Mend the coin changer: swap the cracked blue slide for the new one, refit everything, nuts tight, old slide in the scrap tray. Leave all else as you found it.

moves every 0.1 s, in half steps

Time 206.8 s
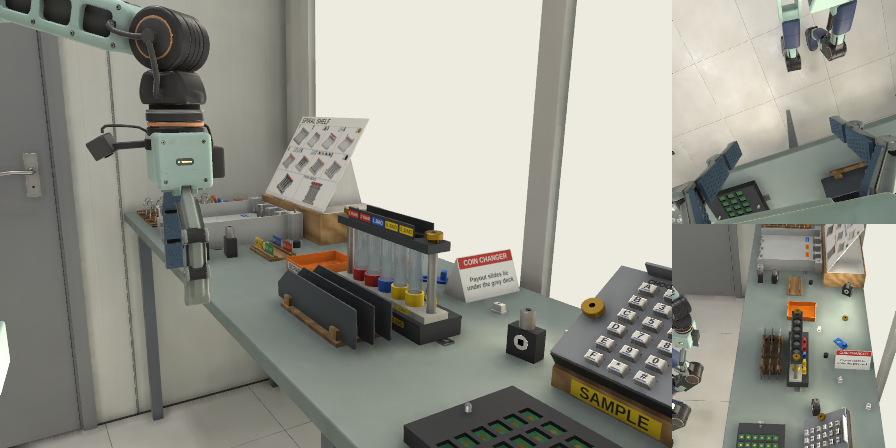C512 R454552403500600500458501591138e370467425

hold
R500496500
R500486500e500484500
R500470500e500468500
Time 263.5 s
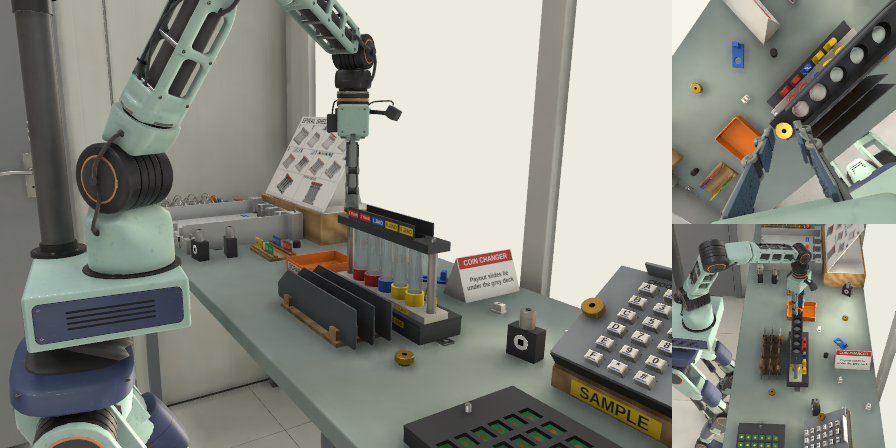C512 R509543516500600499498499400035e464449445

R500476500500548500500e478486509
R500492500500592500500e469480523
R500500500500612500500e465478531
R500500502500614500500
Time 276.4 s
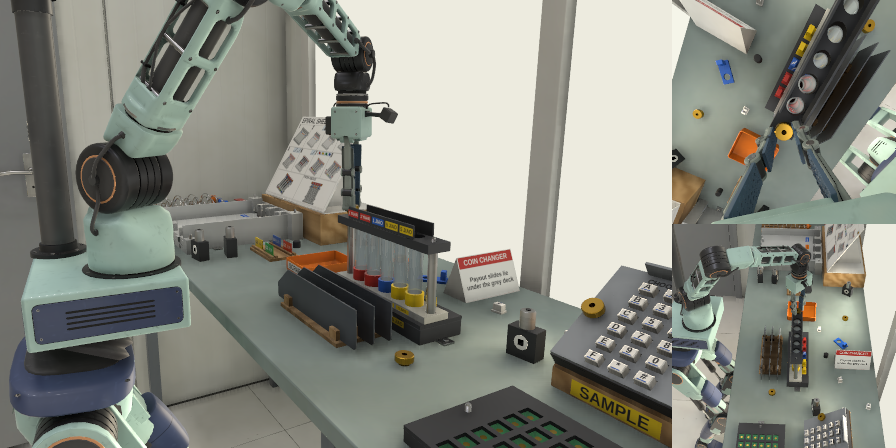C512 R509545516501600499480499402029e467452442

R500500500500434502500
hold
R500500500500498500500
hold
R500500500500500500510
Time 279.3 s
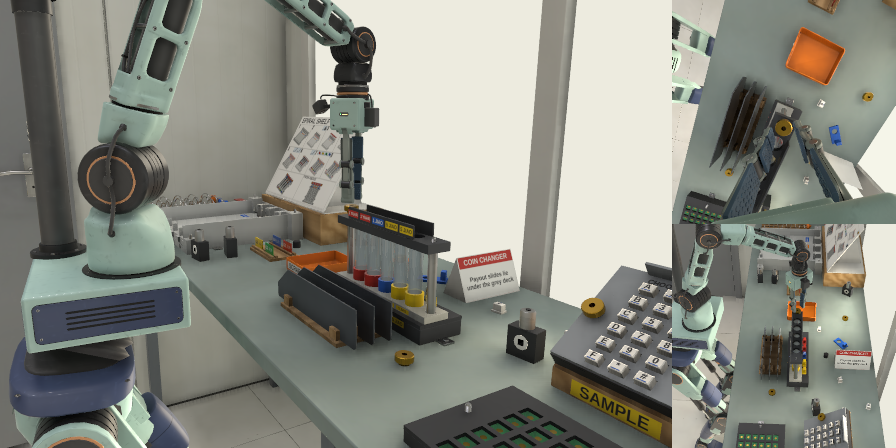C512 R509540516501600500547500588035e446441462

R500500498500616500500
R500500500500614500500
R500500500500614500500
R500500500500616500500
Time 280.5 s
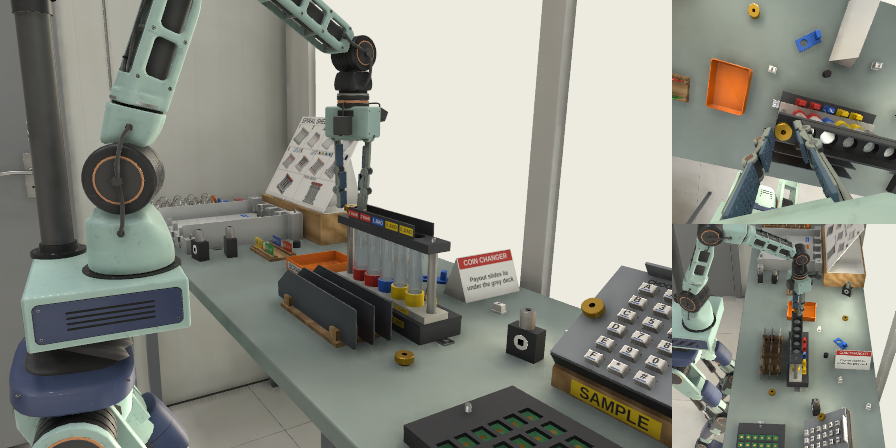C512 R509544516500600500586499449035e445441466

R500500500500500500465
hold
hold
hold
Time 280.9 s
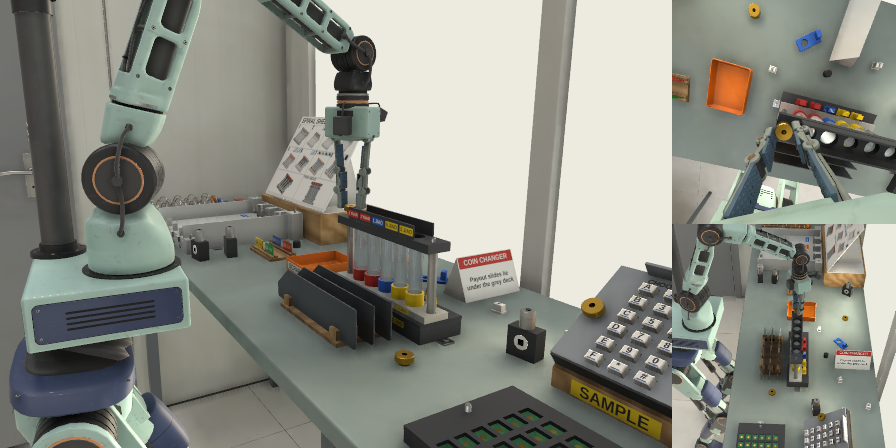C512 R509544516500600500586500449029e445441466

R500500500
hold
R502500500500492500500
R502500500500450500500
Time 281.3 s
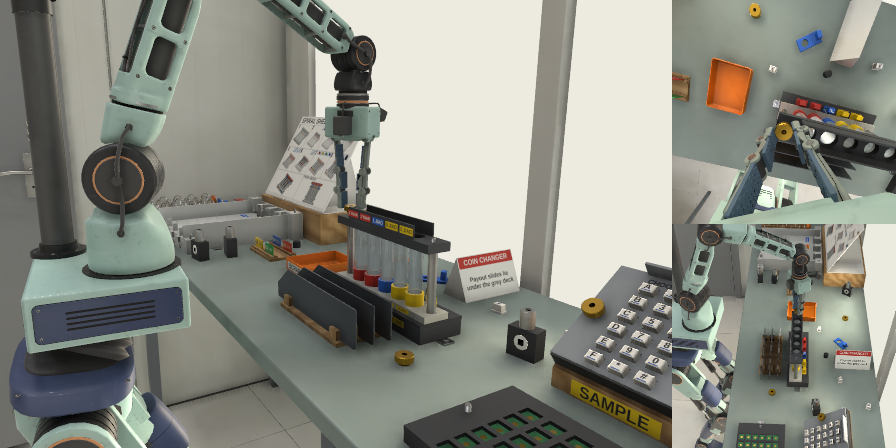C512 R509544516500600500587500451029e445441466

R502500500500408500500
R502500500500390500500
R500500500500386500500
R502500500500384500500e510502484
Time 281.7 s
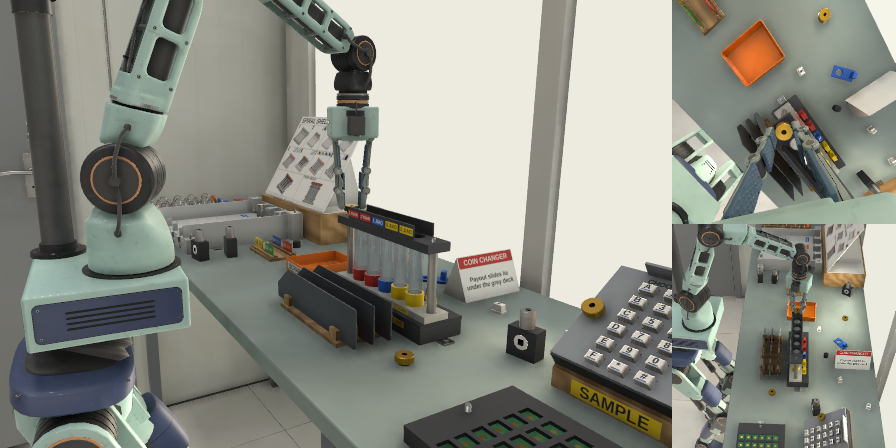C512 R509544516500600499597500526029e446441464

R500500500502384500500
R502500500502386500500
R500500500500388500500
R500500500500386500500
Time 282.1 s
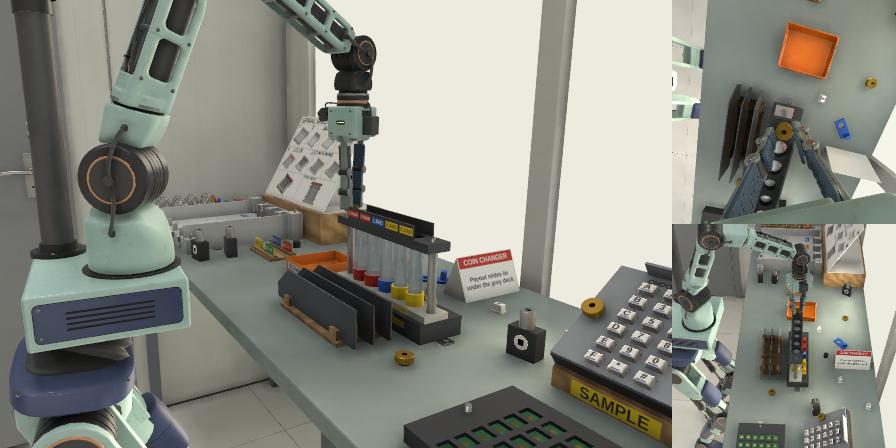C512 R509544516500600500543500590029e449441461

R500500500500384500500e514504482
R500500500500386500500
R500500500502386500500
R500500500500386500500
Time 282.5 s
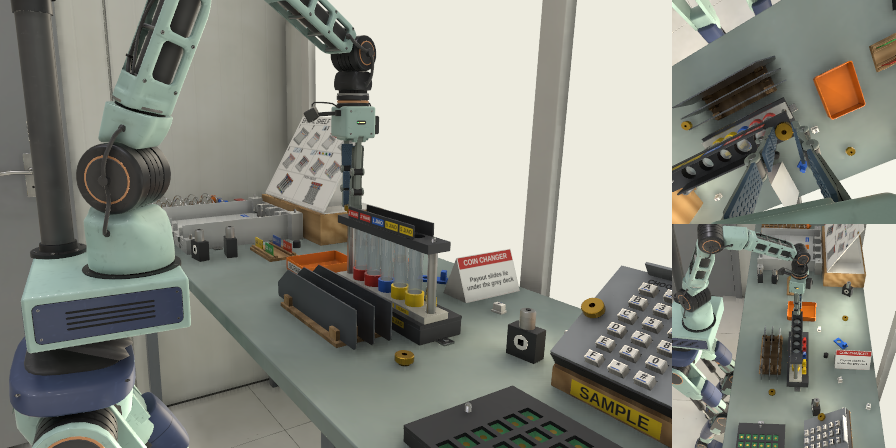C512 R509544516500600500458501591029e451442458

R500500500500384500500e521508477
R500500500502384500500
R500500500500386500500
R500500500500384500500
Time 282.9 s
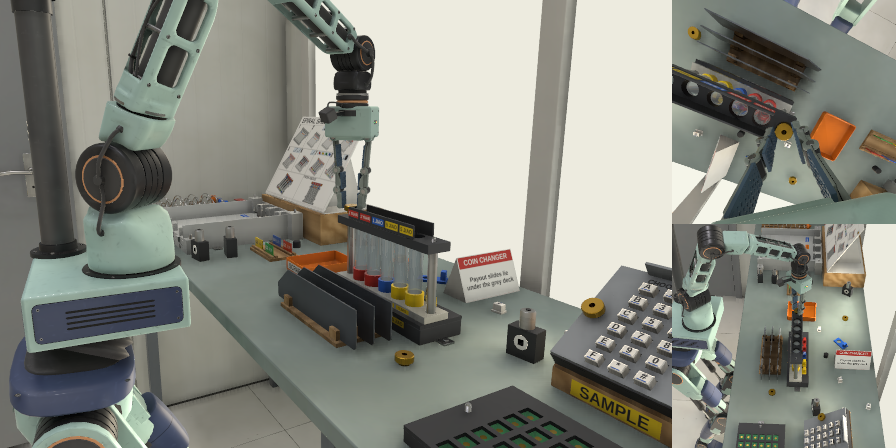C512 R509544516501600499403501526029e456444453

R500500500500386502500e533520467
R500500500500388500500
R500500500500386500500
R500500500500384502500e545532463
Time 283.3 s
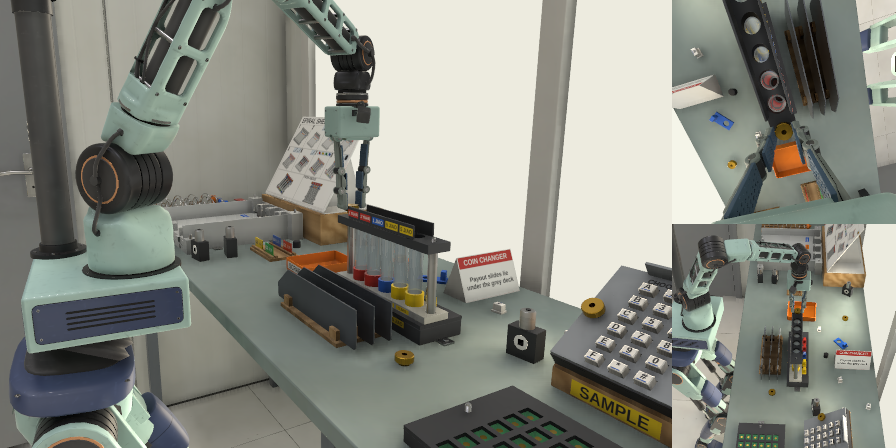C512 R509544516501600499418500443029e462448446

R500500500500384502500
R502500500502386500500
R500500500502394500500
R500500500500436500500
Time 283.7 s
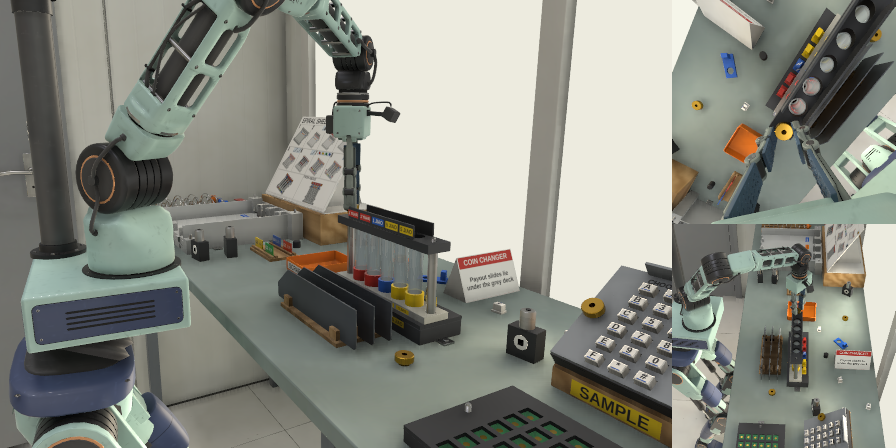C512 R509544516500600500489500401029e472456439

R500500500500476500500
R500500500
hold
R500498500
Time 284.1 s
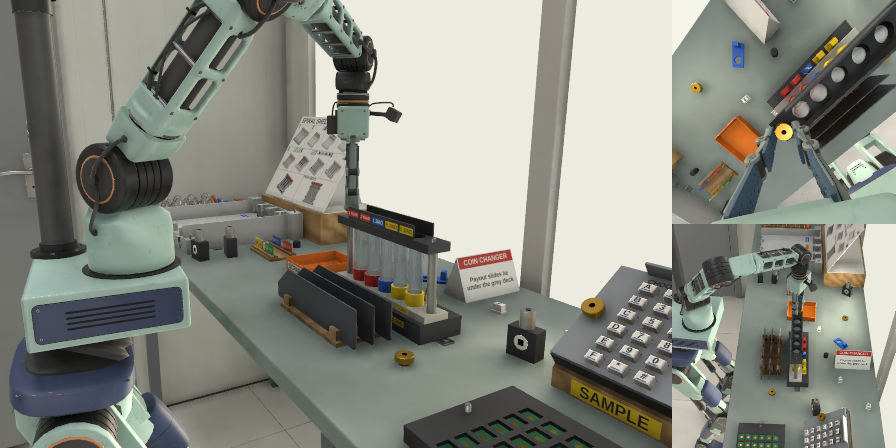C512 R509544516500600500499500400029e473457438

R500480500
R498462500500502500500
R492460502498508500500
R482470505498518500500e482486505
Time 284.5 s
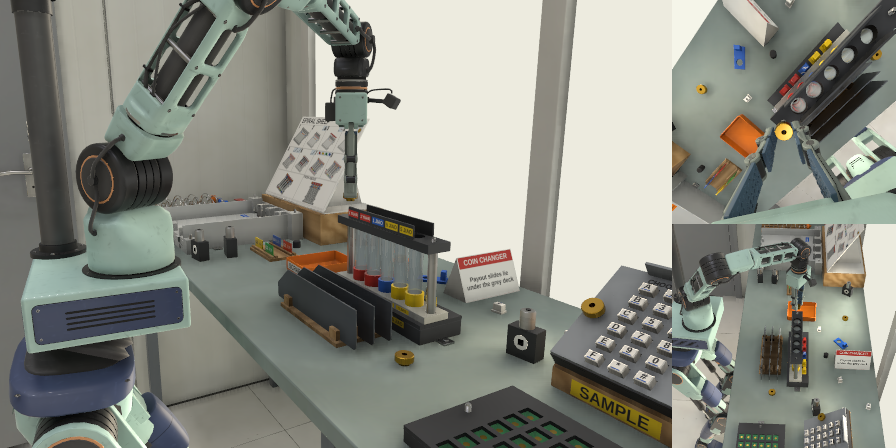C512 R507537516500600499495499400029e470455438

R468490509500532500500
R458510509500542500500
R450532513500550500500
R444548514500554502500
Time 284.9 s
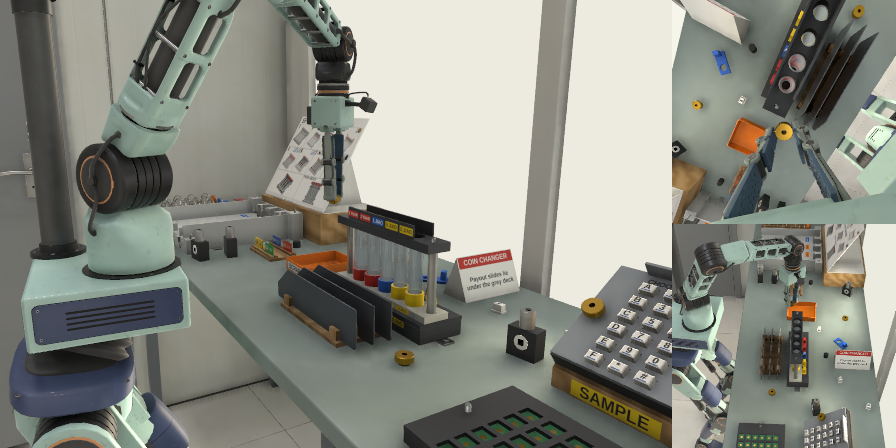C512 R498541519501600499462500408029e464450441

R440562514500560502500
R440568514500562500500
R440568514500560500500
R444566514502556500500
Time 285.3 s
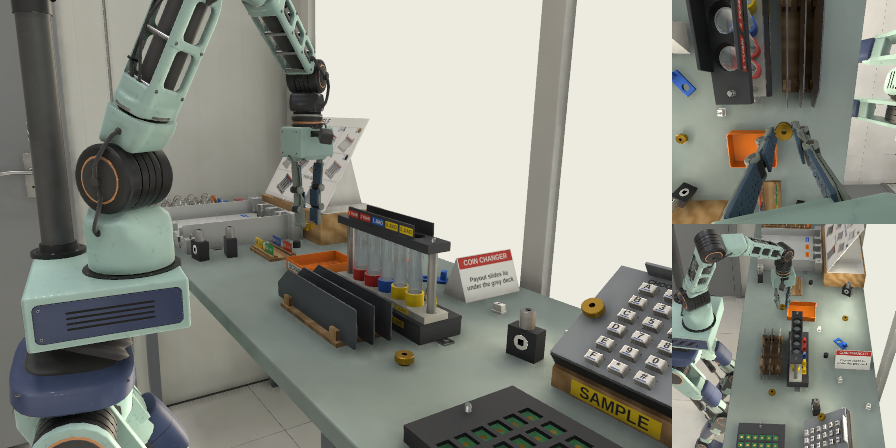C512 R484556522500600499425500434029e457445450

R456564511502546500500
R470558507500532500500
R486556504500516500500
R496558502e542520517
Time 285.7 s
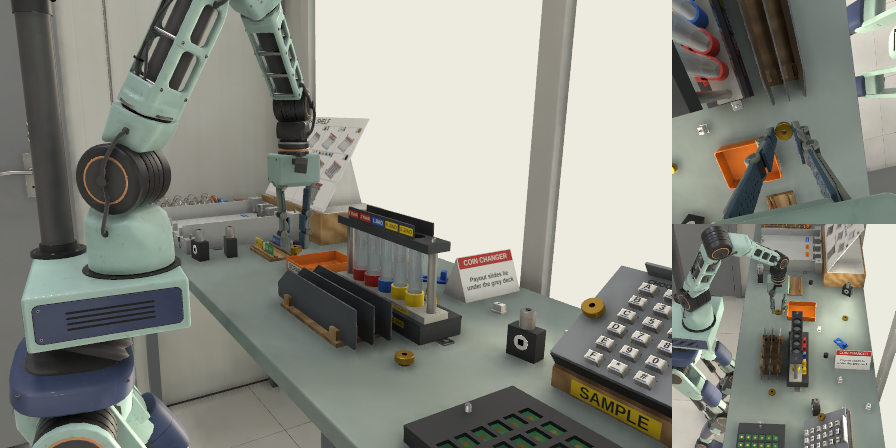C512 R479570524501600499413500450029e458445457

R498566500
R500570500
R500562500
R500548500
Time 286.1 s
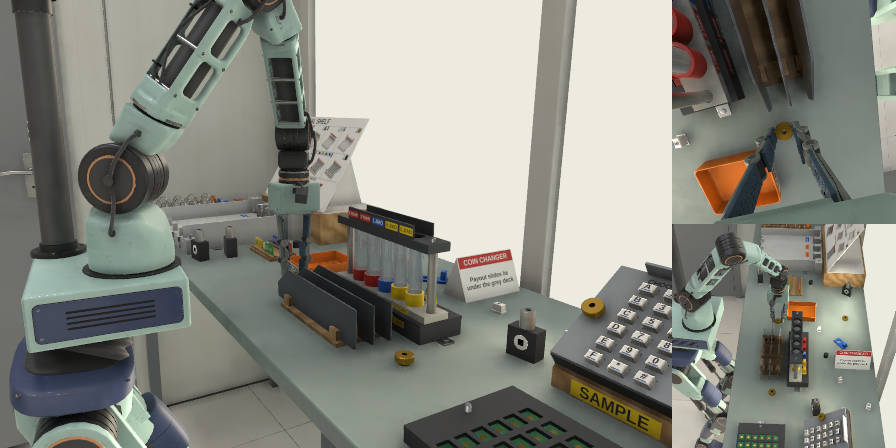C512 R479584524500600499413500450029e468451463

R500534500
R500522500
R500510498500500500500
hold
hold
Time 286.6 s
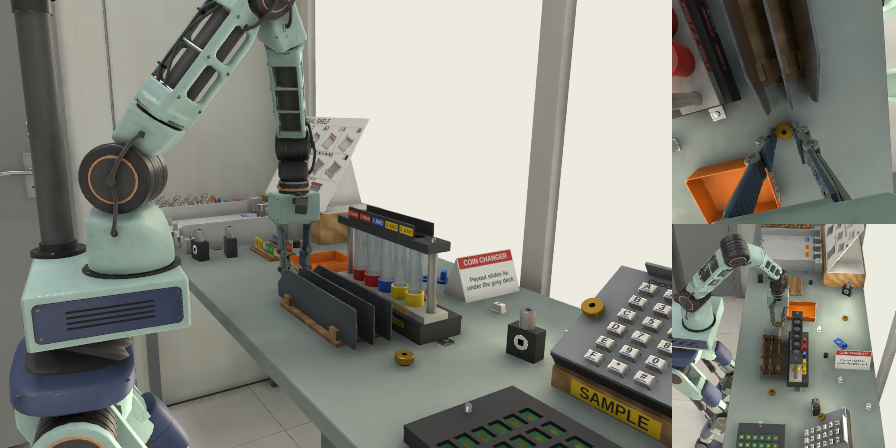C512 R479588524501600500413500450029e471453465

R500502500500500500510
R500502500500500500509
hold
hold
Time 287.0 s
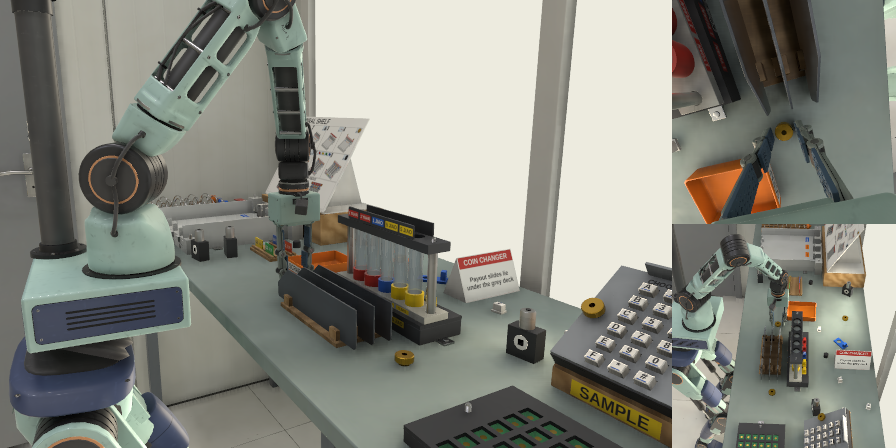C512 R479589524501600500413500450038e471453466

R500490500
R500474500
R504456496
R510436490
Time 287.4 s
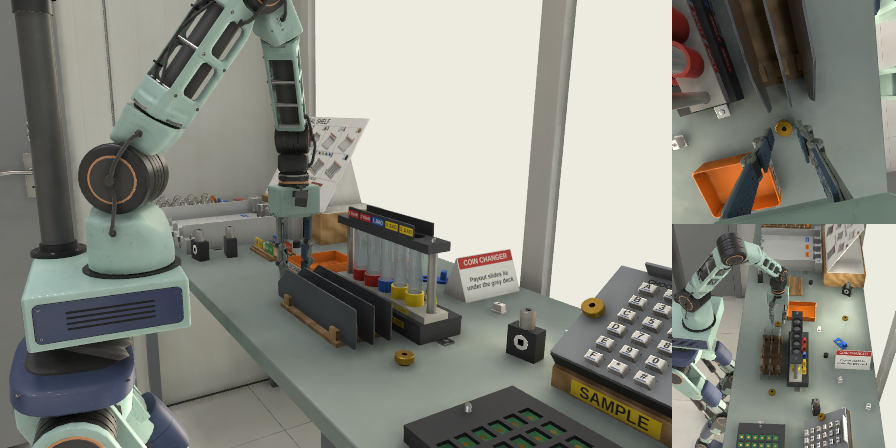C512 R479583523501600500413501450038e467451463

R518422487
R527414481e453474451
R529414479
R531412477
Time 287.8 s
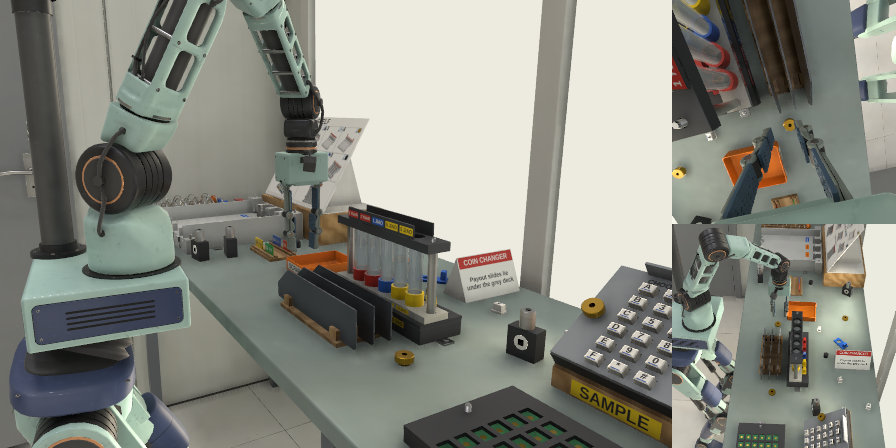C512 R484565519501600500413501450038e456445453

R531410477
R531412477
R533420475
R535430473
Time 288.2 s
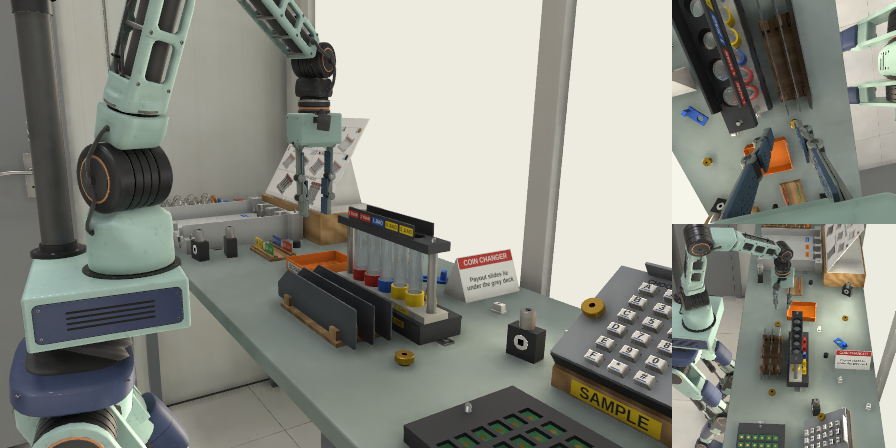C512 R491545514501600500413501450038e445440448

R539448469
R545464465
R555480458
R567494450
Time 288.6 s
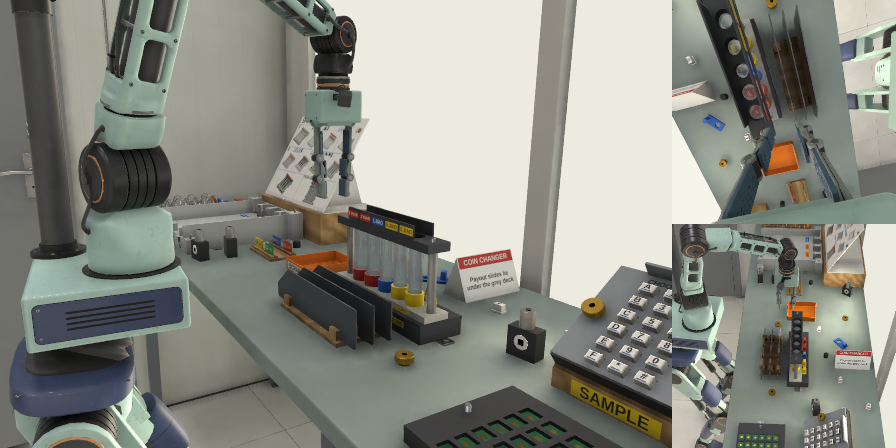C512 R501537506500600500413500450038e445441444

R572502446e543522465
R576504442e545524465
R576506442
R574506444
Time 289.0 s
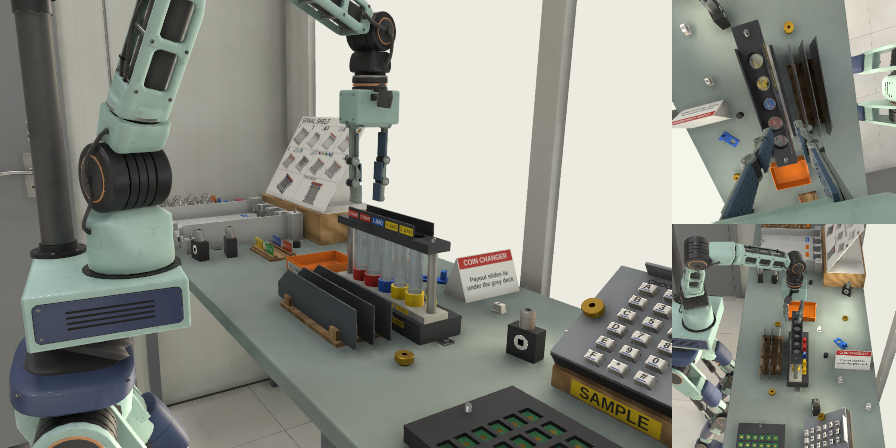C512 R517538494500600500413500450038e455446436

R555504458
R527502481
hold
hold
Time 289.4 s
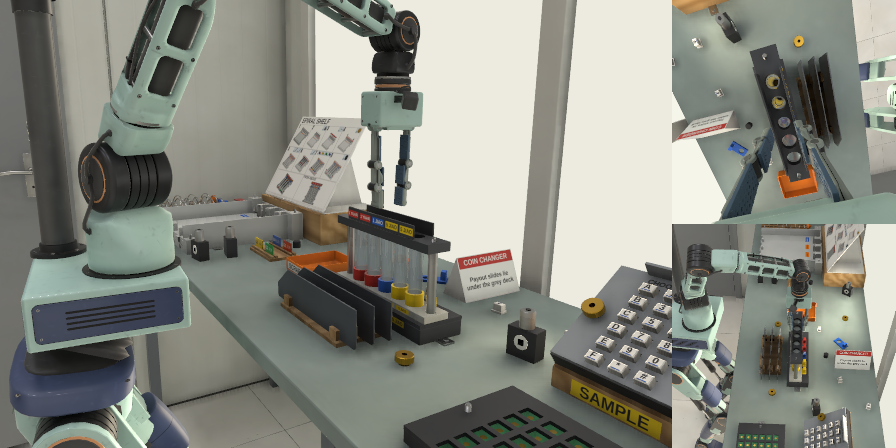C512 R524538488500600500413500450038e459449434

hold
R500500498500500500524
hold
hold
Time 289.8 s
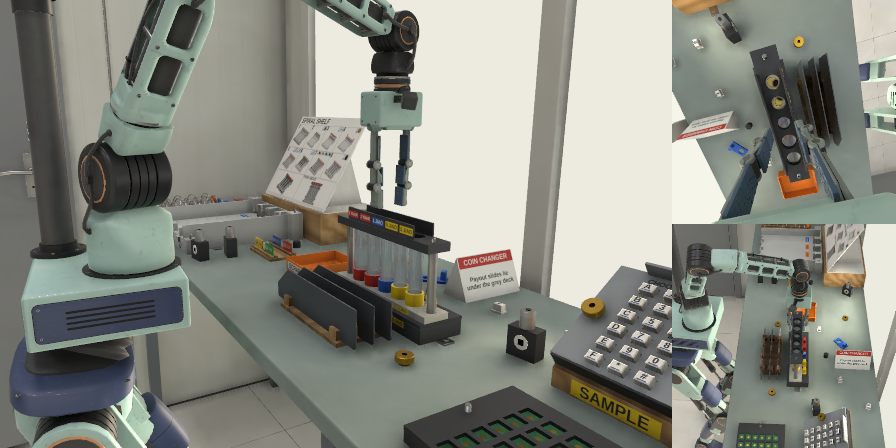C512 R524538488500600499413500450045e458449434

hold
hold
hold
R500510502
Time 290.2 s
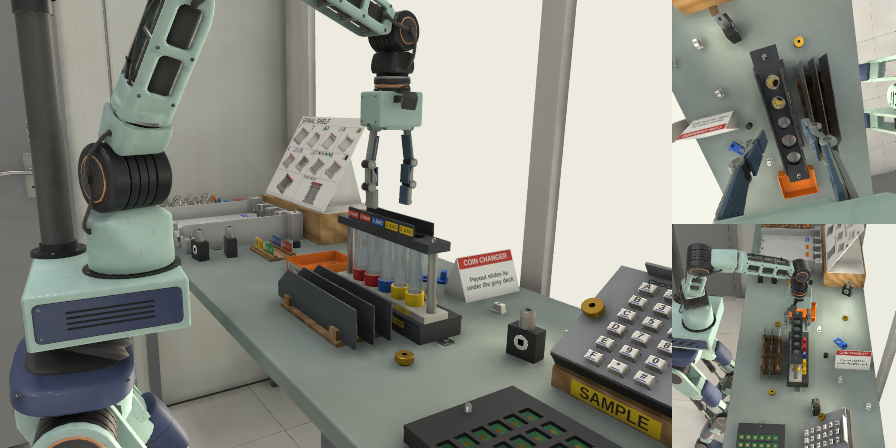C512 R524538488500600499413500450062e458449434

R500526502
R500538500
R500542500
R498540500
